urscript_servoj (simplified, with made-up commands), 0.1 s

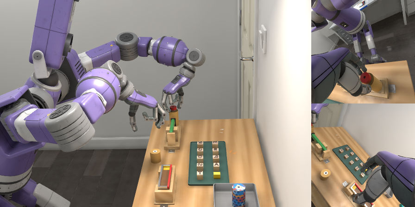R joints 143 47 -87 133 -103 80 -109, 439 -68 203, 0 0 -100, 95 32 0, 60, tips 15 9 125, 24 84 125, 6 84 125, -10 40 66. L joints -41 137 62 65 135 -105 -131, 505 287 108, 0 0 -100, 87 49 0, 34, tips 15 -22 125, 23 -72 126, 7 -71 125, -10 -40 63. Torso joints 326. Base. Camera 614 -1276 796, -11 91 -39, 99 8 -8
right: servoj([2.4886, 0.8233, -1.5157, 2.3260, -1.8018, 1.3959, -1.9095])
right: rq_move(95)
right: set_thumb([0.015, 0.009, 0.125])
right: set_index([0.024, 0.084, 0.125])
right: set_middle([0.006, 0.084, 0.125])
right: set_ring([-0.010, 0.040, 0.066])
left: servoj([-0.7088, 2.3930, 1.0765, 1.1425, 2.3618, -1.8319, -2.2946])
left: rq_move(164)
left: set_thumb([0.015, -0.022, 0.125])
left: set_index([0.023, -0.072, 0.126])
left: set_middle([0.007, -0.071, 0.125])
left: set_ring([-0.010, -0.040, 0.063])
set_torso([0.326])
set_base([0.000, 0.000, 0.0000])

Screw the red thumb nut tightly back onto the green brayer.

right: servoj([2.4891, 0.8228, -1.5155, 2.3267, -1.8016, 1.3968, -1.9086])
right: rq_move(96)
left: servoj([-0.6656, 2.2463, 1.0615, 1.2568, 2.4583, -1.6001, -1.9010])
left: rq_move(165)
left: set_index([0.023, -0.071, 0.125])
left: set_ring([-0.010, -0.040, 0.065])
set_base([0.000, 0.000, 0.0001])
